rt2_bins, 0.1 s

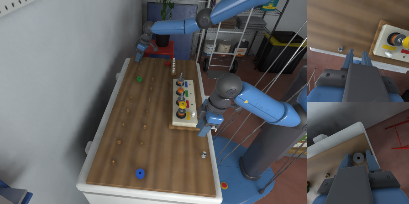R 728 -391 34, 33 -8 -94, -23 -97 0, 49. L 384 234 101, 17 1 -99, 6 -100 0, 28. Base. Camera 541 684 654, 5 -72 -69, -100 -10 2

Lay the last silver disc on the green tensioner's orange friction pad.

0 128 128 128 128 128 128 177 128 128 128 128 128 128 179 128 128 128
